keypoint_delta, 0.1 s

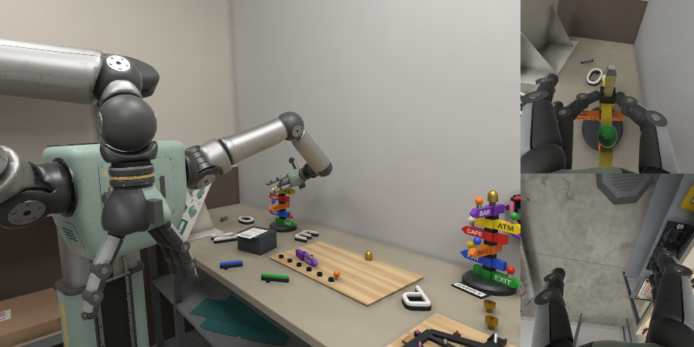R -182 219 471, 0 100 0, 63 0 78, 126, tips 0 -75 145, 23 74 147, 0 74 147, -23 74 147. L 98 274 1590, -57 43 69, 77 -1 64, 20, tips 0 20 145, 23 -77 145, 0 -18 147, -23 -77 145. Base. Camera 485, -1 13 99, 100 4 0

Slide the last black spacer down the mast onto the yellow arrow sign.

R500500500500500500500500500 L500500500504500502497500496t500501500i500500500m500500500r500500500 B500500500
